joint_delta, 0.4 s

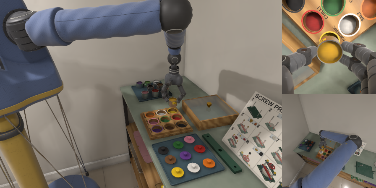R joints 101 54 -124 103 -65 1 27, 713 -421 114, -1 0 -100, -35 94 1, 45, tips 0 -34 176, 15 34 178, -15 32 178. Torso joints 858. Camera -100 -1161 749, 53 70 -47, 77 -63 -6

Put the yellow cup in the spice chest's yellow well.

R442501531483514466485486t500509498i500491498m500494499
